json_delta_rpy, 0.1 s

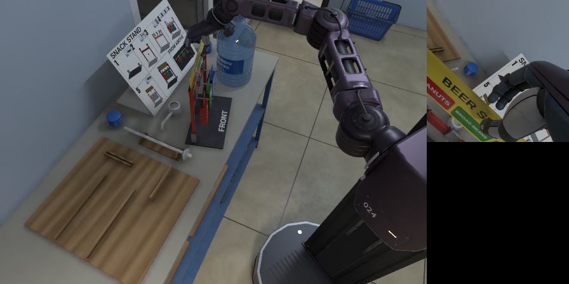R 195 -694 334, 7 -2 -100, 83 -55 7, 20, tips 13 23 105, 20 56 105, 6 56 105, -8 34 55, -18 33 49. Base. Camera 549 10 962, -29 -49 -82, -86 50 0

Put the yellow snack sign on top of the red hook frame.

{"arm": {"position": {"x": -6.6, "y": 1.9, "z": 9.3}}}
